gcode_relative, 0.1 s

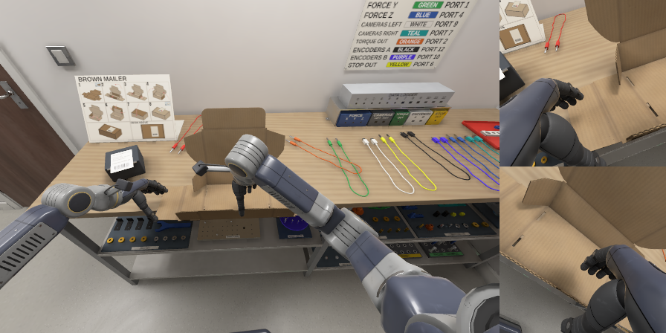R 470 -13 984, -24 1 -97, 97 -2 -24, 78, tips 15 0 124, 21 92 126, 4 93 125, -12 94 122, -28 96 107. L 513 251 944, -1 -43 -90, -100 3 0, 92, tips 15 6 124, 21 -101 125, 4 -100 125, -12 -101 122, -28 -101 104. Base. Head -5 44. Camera 116 -6 1470, 71 -6 -70, -9 -100 0

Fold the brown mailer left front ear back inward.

T1 G91 G1 X0.0 Y0.0 Z0.0 A0.0 B0.0 C0.0 S74.2
T1 M100 (thumb) 0.1 -4.8 -1.0
T2 G91 G1 X-0.4 Y-2.8 Z-2.7 A0.0 B0.0 C0.0 S91.6
